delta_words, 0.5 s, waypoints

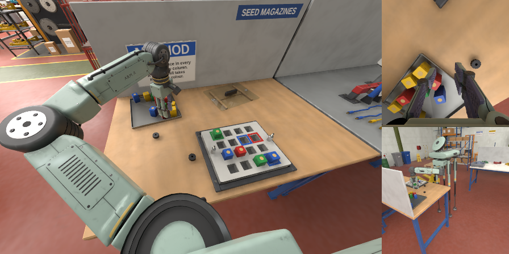R -116 397 474, 0 100 -1, -49 0 -87, 41. Base. Camera 497, 0 74 68, 100 0 0

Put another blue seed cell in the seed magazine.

R left 90 down 7 away 71 ccw 16 tipleft 1 B500500500
